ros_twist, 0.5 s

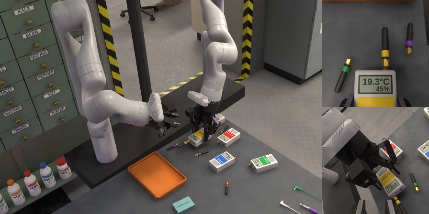R 409 -227 176, 0 78 -62, 70 -44 -56, 24. L 419 -112 48, -2 -35 -94, -100 5 0, 44. Camera 1182 -837 971, -65 47 -60, 65 76 -10

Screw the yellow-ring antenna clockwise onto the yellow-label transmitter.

right_twist: {linear: {x: 0.001, y: -0.018, z: 0.007}, angular: {x: -0.03, y: -0.36, z: 0.29}}
right_gripper: {position: 0.024}
left_twist: {linear: {x: 0.000, y: -0.001, z: -0.036}, angular: {x: 0.00, y: 0.00, z: 0.00}}
left_gripper: {position: 0.034}
